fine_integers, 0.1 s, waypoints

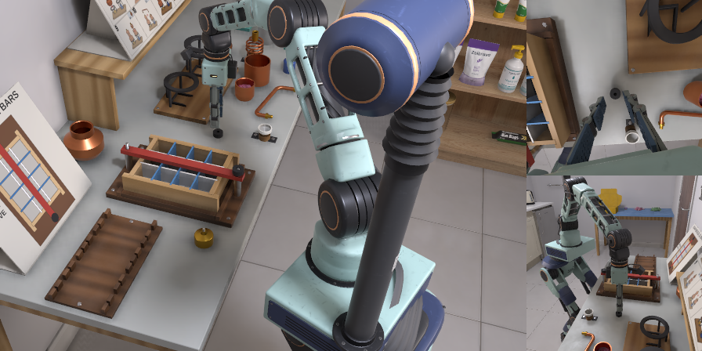R 579 -270 833, -1 0 -100, 52 -85 -1, 40. Base. Camera -269 748 1807, 42 -62 -67, -80 -60 6
57869,-27018,83321,-30210,-8477,129,4044,0,0,0

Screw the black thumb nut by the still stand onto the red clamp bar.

57726,-27316,80864,-30245,-8430,102,4045,55,-4,0
